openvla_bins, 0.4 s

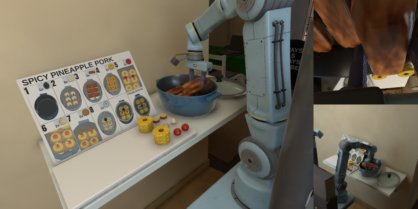R 149 -98 823, -2 93 36, 62 30 -73, 47. Camera 432, -11 -88 -46

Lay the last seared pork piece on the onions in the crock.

133 169 149 128 128 128 153
